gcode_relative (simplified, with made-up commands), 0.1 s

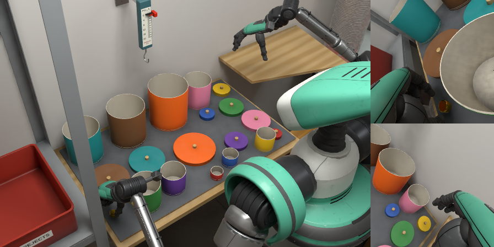R 521 -242 325, -1 0 -100, 94 33 -1, 96, tips 15 -12 123, 21 106 124, 4 106 125, -13 107 122, -28 104 102. L 416 405 51, 0 17 -99, -100 -3 0, 22, tips 15 -21 124, 15 -73 126, 6 -43 74, -10 -40 66, -22 -39 59. Base. Camera -294 696 1111, 57 -46 -68, -61 -79 3

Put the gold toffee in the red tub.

T2 G91 G1 X0.1 Y0.1 Z-3.1 A0.0 B0.0 C0.0 S21.9
